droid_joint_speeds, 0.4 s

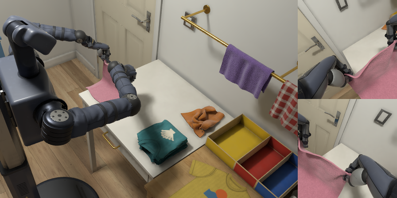R joints 75 -6 -94 72 35 -57 82, 569 219 951, 7 24 -97, 95 27 14, 0, tips 15 39 125, 18 52 126, 3 48 126, -13 47 121, -28 49 109. L joints 38 81 -54 102 69 -30 31, 540 416 951, 14 -21 -97, -99 -3 -14, 0, tips 16 -39 125, 25 -50 126, 4 -48 125, -12 -47 122, -28 -49 109. Torso joints 747. Base. Camera -63 -990 2095, 40 60 -69, 86 -50 6

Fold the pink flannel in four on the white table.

[-0.28, 0.11, 0.02, 0.40, -0.78, -0.24, 0.27, 1.00, 0.000, 0.000, 0.000, 0.000, 0.000, 0.000, 0.000, 0.000, 0.000, 0.000, 0.000, 0.000, 0.000, 0.000, 0.000, -0.45, 0.25, 0.01, 0.31, -1.57, 0.54, 1.49, 1.00, 0.000, 0.000, 0.000, 0.000, 0.000, 0.000, 0.000, 0.000, 0.000, 0.000, 0.000, 0.000, 0.000, 0.000, 0.000, 0.001, 0.000, 0.000, 0.000]
